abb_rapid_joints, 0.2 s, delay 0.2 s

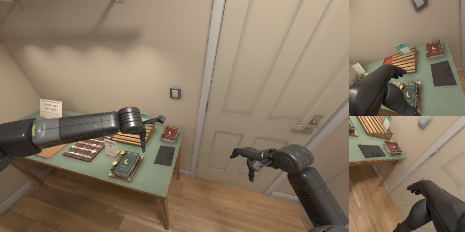R joints -20 39 38 136 52 -90 6, 294 -409 214, 0 0 -100, 100 0 0, 96, tips 15 -12 123, 21 106 124, 4 106 125, -13 107 122, -28 104 102. L joints 100 21 -99 100 61 -77 85, 501 10 297, 0 0 -100, -100 0 0, 96, tips 15 12 123, 21 -106 124, 4 -106 125, -13 -107 122, -28 -104 102. Torso joints 396. Base. Head -16 34. Camera 74 -29 708, 80 -22 -56, -27 -96 0
T_ROB_R: MoveAbsJ [-19.5,38.6,38.3,135.6,51.9,-90.0,6.2], vmax, fine, tool0;
T_ROB_R: g_MoveTo 96.0;
T_ROB_R: Set_thumb [14.9,-12.0,123.1];
T_ROB_R: Set_index [21.1,105.6,124.2];
T_ROB_R: Set_middle [3.9,106.3,125.3];
T_ROB_R: Set_ring [-12.6,106.7,121.6];
T_ROB_R: Set_little [-28.2,104.4,102.2];
T_ROB_L: MoveAbsJ [99.7,20.6,-99.2,100.5,60.8,-77.4,85.4], vmax, fine, tool0;
T_ROB_L: g_MoveTo 96.0;
T_ROB_L: Set_thumb [15.1,12.0,123.1];
T_ROB_L: Set_index [21.1,-105.6,124.2];
T_ROB_L: Set_middle [4.0,-106.2,125.3];
T_ROB_L: Set_ring [-12.6,-106.9,121.5];
T_ROB_L: Set_little [-28.2,-104.4,102.2];
Set_torso [396.4];
Set_base [0.0,0.0,0.0];
Set_head [-15.7,33.8];

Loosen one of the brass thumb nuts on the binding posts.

T_ROB_R: MoveAbsJ [-19.4,38.7,38.1,135.5,51.9,-90.0,6.2], vmax, fine, tool0;
T_ROB_L: MoveAbsJ [99.7,20.5,-99.2,100.3,60.8,-77.4,85.2], vmax, fine, tool0;
Set_base [42.9,105.2,-11.4];
